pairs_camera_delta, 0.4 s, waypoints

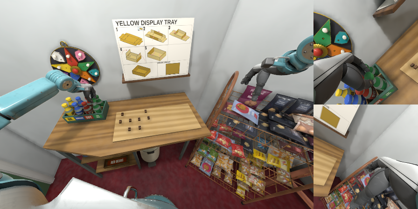R 382 -63 432, 0 72 70, 26 -67 69, 96, tips 15 -12 123, 21 106 124, 4 106 125. L -395 -32 645, 0 72 69, 11 69 -72, 21, tips 15 -28 124, 21 -66 125, 4 -63 125. Base. Camera 594, 0 -72 -70

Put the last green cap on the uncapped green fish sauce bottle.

R: position x=+0 y=+0 z=+0 | L: position x=-8 y=+3 z=+7 rotation rx=+0.1 ry=-0.2 rz=+0.1 grip=-15 thumb thumb_x=+1 thumb_y=-10 thumb_z=-2 index index_x=+0 index_y=+5 index_z=-1 middle middle_x=+0 middle_y=+5 middle_z=-2 | base forward=+0 left=+0 turn_left=+0.0
